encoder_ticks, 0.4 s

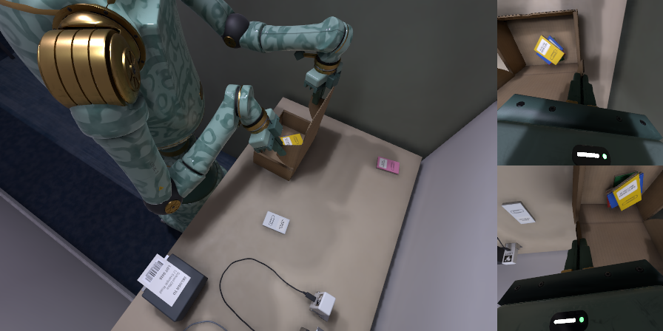R joints 1 15 -35 130 22 -121 94, 367 -174 163, 56 -21 -80, 34 94 0, 2. L joints 46 -12 -30 66 63 -133 29, 509 -3 182, 4 -5 -100, 81 58 1, 2. Torso joints 446. Base. Camera 227 -551 765, 5 49 -87, 99 -10 1
2055,2223,1644,3521,2295,669,3118,2,2574,1908,1705,2798,2763,532,2382,2,446,0,0,2048

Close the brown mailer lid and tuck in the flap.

2057,2087,1594,3401,2092,607,3305,0,2490,1945,1681,2947,2737,562,2606,0,445,0,0,2048
